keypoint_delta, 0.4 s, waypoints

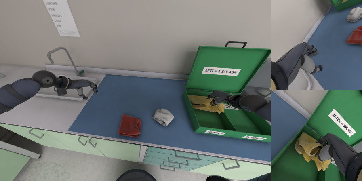R 486 461 380, 3 98 21, 14 -21 97, 11, tips 8 35 123, 21 60 125, 5 63 125, -13 60 123, -27 59 109. L -278 402 393, 10 99 10, -68 14 -72, 45, tips 15 -17 124, 21 -77 125, 4 -77 126, -13 -78 122, -28 -80 109. Base. Head -6 43. Camera 1477, 0 68 73, 100 0 0

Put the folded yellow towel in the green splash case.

R494536463502498508499503486t509520493i500490497m500494498r500498499l500500500 L500500500496501497503499503t500500500i500500500m500500500r500501500l500500500 B500500500
